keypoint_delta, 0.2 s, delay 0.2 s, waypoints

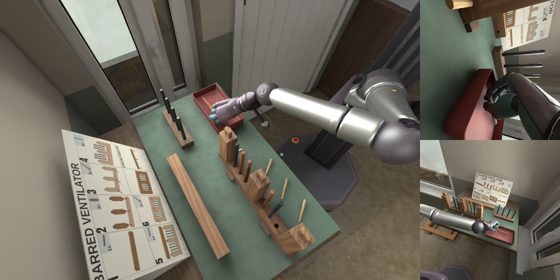R -6 668 524, -34 77 54, -86 -3 -51, 2, tips 15 40 124, 22 54 123, 3 59 121, -10 40 66, -21 39 59. Base. Camera 707, -5 85 53, 100 6 0

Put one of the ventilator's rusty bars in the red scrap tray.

R499498501508501502496501495t500495500i500505500m500504500r500500501l500500500 B500500500
